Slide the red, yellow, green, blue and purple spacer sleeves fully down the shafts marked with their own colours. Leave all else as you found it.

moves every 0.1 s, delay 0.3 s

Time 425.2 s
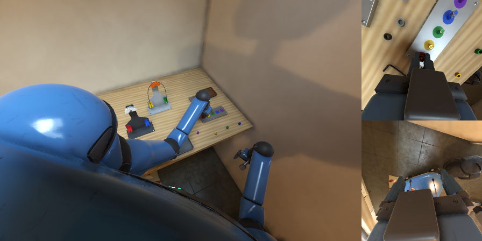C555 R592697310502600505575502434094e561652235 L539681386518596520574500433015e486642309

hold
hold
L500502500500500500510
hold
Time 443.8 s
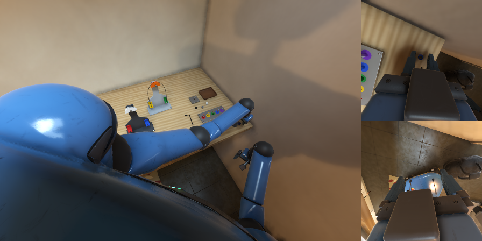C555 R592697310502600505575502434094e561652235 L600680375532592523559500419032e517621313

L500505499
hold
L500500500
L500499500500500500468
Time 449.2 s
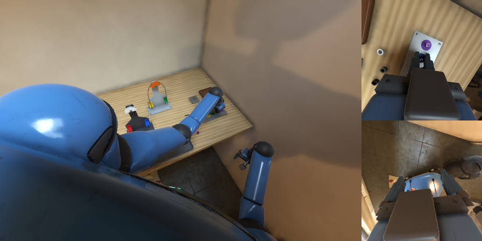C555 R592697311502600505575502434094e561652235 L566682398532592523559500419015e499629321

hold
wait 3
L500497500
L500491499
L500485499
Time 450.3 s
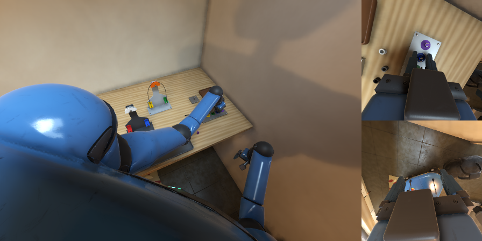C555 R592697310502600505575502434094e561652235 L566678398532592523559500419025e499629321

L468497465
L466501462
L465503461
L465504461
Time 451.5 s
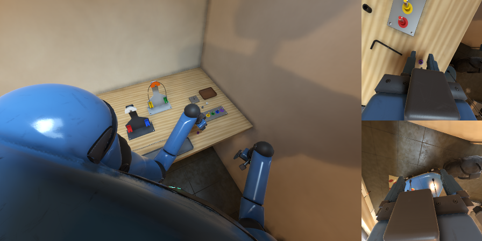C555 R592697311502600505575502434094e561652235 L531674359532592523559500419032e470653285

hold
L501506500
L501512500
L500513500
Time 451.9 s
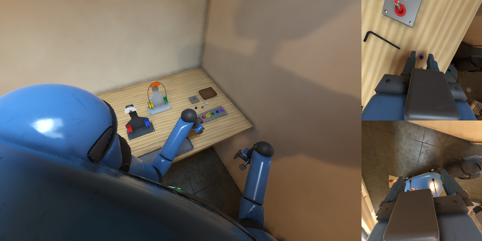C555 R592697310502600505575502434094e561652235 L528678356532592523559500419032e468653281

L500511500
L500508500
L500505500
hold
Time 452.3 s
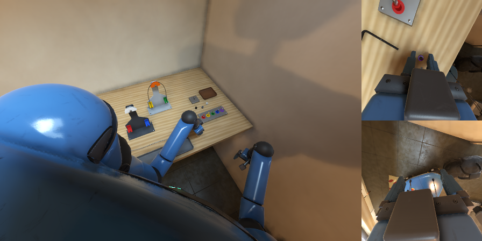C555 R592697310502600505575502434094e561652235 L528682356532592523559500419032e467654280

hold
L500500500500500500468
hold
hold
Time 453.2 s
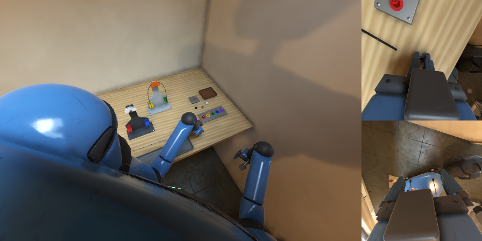C555 R592697310502600505575502434094e561652235 L528685356532592523559500419015e467654280

L500490499
L501479501
L507473508
L516473516
L526481525
L533491532
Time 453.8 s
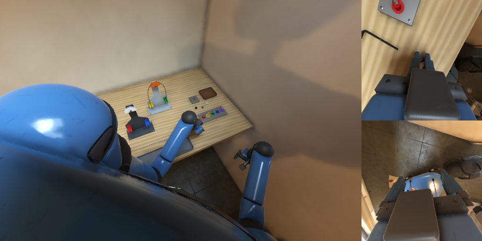C555 R592697310502600505575502434094e561652235 L529680356532592523559500419015e468654281

L536496535
L535497535
L535497535
L536497535
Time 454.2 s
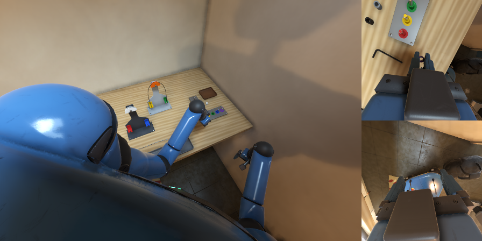C555 R592697310502600505575502434094e561652235 L539672367532592523559499419015e478650294

L536497535
L535497535
L533497533
L531498530
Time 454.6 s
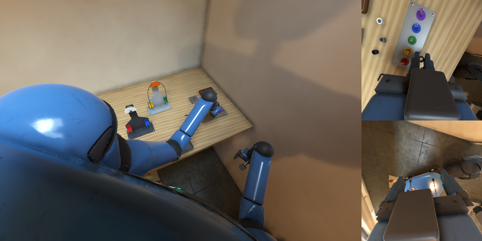C555 R592697310502600505575502434094e561652235 L555671383532592522559499419015e490641309

L524501523
L516503516
L507503508
hold
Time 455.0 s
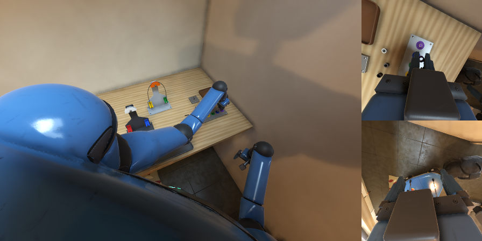C555 R592697310502600505575502434094e561652235 L570670397531592522559499419015e502626322

hold
hold
hold
L500502500
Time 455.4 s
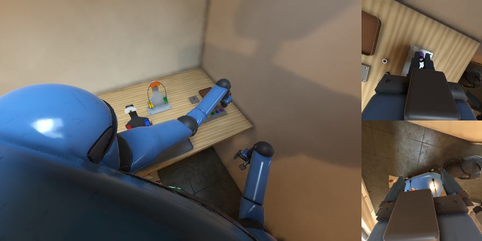C555 R592697310502600505575502434094e561652235 L574671402532592523559500419015e505620326

L500504500
L500505500
L500506500
L500505500
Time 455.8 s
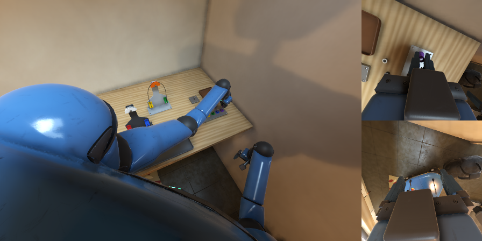C555 R592697310502600505575502434094e561652235 L574672402532592523559500419015e505621326

L500505500
L500505500
L500506500
L500506500
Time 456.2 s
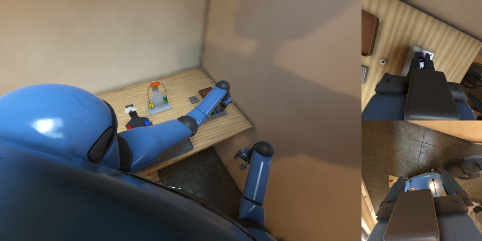C555 R592697310502600505575502434094e561652235 L574674402532592523559500419015e505620326

L500505500
L499504499
L499504499
L499506499
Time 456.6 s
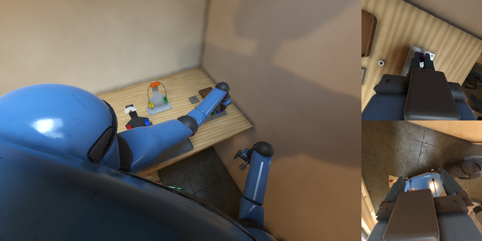C555 R592697310502600505575502434094e561652235 L574677402532592523559500419015e505620326

L499506499
L499506499
L500506500
L500505500
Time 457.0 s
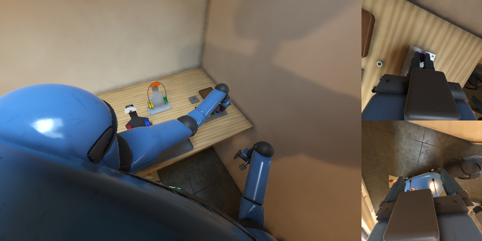C555 R592697310502600505575502434094e561652235 L574679402532592523559500419015e505620326

L500503500
hold
hold
L499501500500500500510
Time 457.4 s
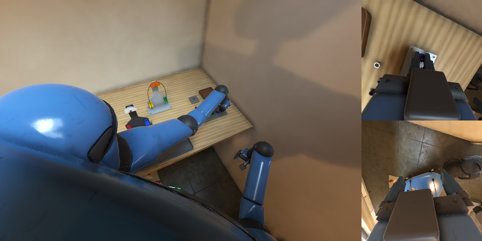C555 R592697310502600505575502434094e561652235 L574682402532592523559500419015e506620327

hold
hold
hold
L500501499
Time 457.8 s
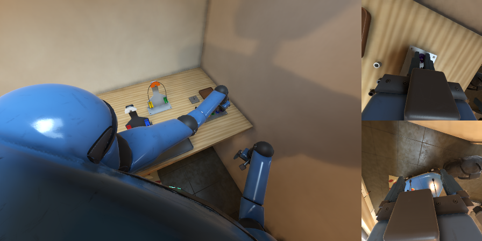C555 R592697310502600505575502434094e561652235 L574682402532592523559500419015e506620327

L500500500
L500499500
L500494500
L500487500
L500480500
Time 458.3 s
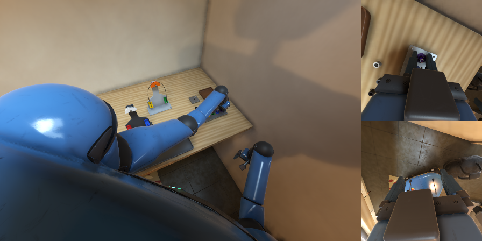C555 R592697310502600505575502434094e561652235 L574682402532592523559500419025e506620327

L500475499500500500525
L498469497
L495466494
L491467490
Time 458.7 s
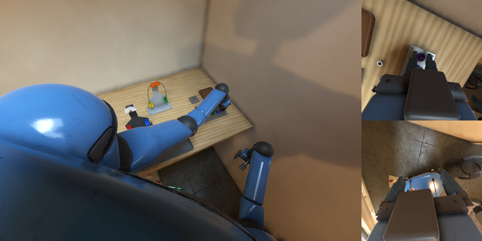C555 R592697310502600505575502434094e561652235 L574677402532592523559500419025e505620326

L487470486
L487478486
L490486488
L495494493
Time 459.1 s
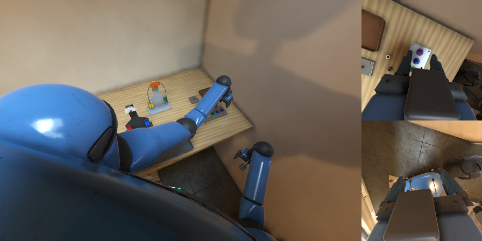C555 R592697310502600505575502434094e561652235 L573664400532592523559500419049e504623325

hold
L500500500
hold
hold
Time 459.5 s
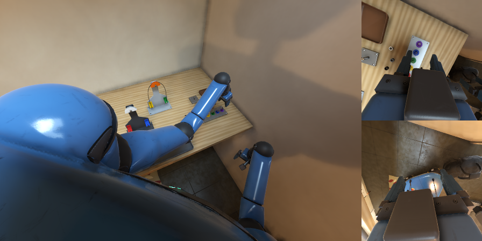C555 R592697311502600505575502434094e561652235 L568656395532592523559500419050e502627322

hold
hold
hold
hold
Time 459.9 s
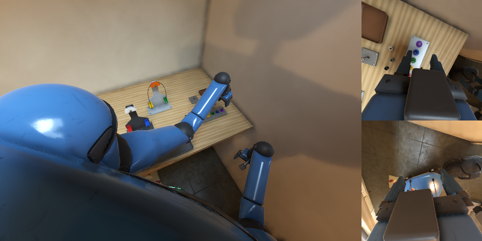C555 R592697310502600505575502434094e561652235 L568656394532592523559500419050e501627322

hold
hold
hold
hold
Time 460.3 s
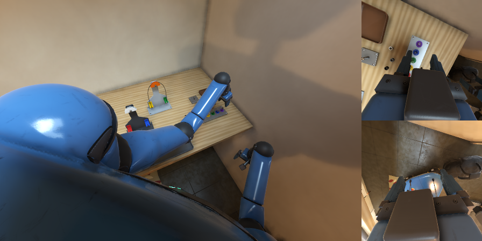C555 R592697310502600505575502434094e561652235 L568656395532592523559500419050e501627322

done
